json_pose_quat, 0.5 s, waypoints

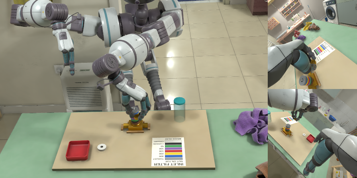R 601 -437 290, 0 0 -100, 100 0 0, 83, tips 21 -14 152, 22 126 154, 8 54 93. L 905 -199 166, -1 0 -100, -39 -92 1, 15, tips 22 -40 153, 34 -76 155, 8 -74 154. Camera 2145 -396 1103, -83 13 -54, 20 98 -8
{"right": {"position": [0.601, -0.437, 0.290], "rotation": [0.000, -0.707, -0.707, 0.000], "gripper": 0.083, "thumb": [0.021, -0.014, 0.152], "index": [0.022, 0.126, 0.154], "middle": [0.008, 0.054, 0.093]}, "left": {"position": [0.905, -0.199, 0.166], "rotation": [0.001, 0.980, -0.200, -0.006], "gripper": 0.015, "thumb": [0.022, -0.040, 0.153], "index": [0.034, -0.076, 0.155], "middle": [0.008, -0.074, 0.154]}}

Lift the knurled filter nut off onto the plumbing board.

{"right": {"position": [0.603, -0.437, 0.292], "gripper": 0.084, "index": [0.022, 0.130, 0.153], "middle": [0.008, 0.055, 0.093]}, "left": {"position": [0.916, -0.199, 0.062], "rotation": [0.000, 0.935, -0.355, -0.003], "gripper": 0.001, "thumb": [0.023, -0.052, 0.150], "index": [0.033, -0.069, 0.153], "middle": [0.009, -0.069, 0.151]}}
